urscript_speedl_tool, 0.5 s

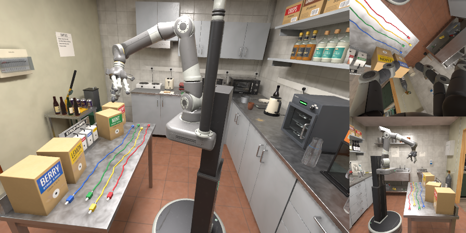R -327 262 905, -3 86 -51, 55 -41 -73, 39, tips 0 -33 176, 30 124 158, 0 30 178, -30 124 157. Base. Camera 736, 2 37 93, 100 -4 0

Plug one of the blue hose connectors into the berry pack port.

speedl(in_tool([-0.224, 0.083, 0.104, -0.17, -0.18, -0.47]), a=5)
rq_move(189)
set_thumb([0.000, 0.000, 0.000])
set_index([0.000, 0.000, 0.000])
set_middle([0.000, 0.000, 0.000])
set_ring([0.000, 0.000, 0.000])
set_base([0.000, 0.000, 0.000])
